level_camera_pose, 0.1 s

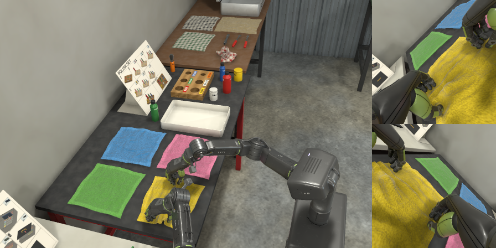R -117 1189 1106, -1 100 1, -100 -1 7, 7, tips 15 36 124, 21 58 125, 4 59 126, -12 53 122, -27 56 109. L -171 1190 914, 0 100 1, 88 1 -48, 48, tips 15 -17 124, 21 -81 126, 4 -80 125, -13 -82 122, -28 -84 109. Base. Camera 1206, -4 61 79, 100 6 0
R471797526499600501400499507007t500500500i500500500m500500500r500500500l500500500 L457797479500600501588501452048t500500500i500500500m500500500r500500500l500500500 B500500500

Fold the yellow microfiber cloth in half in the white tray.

R471798526499600501400499507008t500499500i500501500 L457799478500600500588500452066t499513500i501494500m500494501l501500500
